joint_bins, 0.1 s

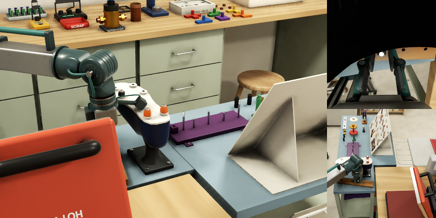R joints 51 92 173 173 2 -89 -39, 577 -626 36, 7 -2 -100, -20 -98 1, 26. Torso joints 648. Base. Camera 215 -1620 667, 41 80 -44, 89 -46 1

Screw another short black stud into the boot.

128 128 128 128 128 128 128 0 128 128 128 128
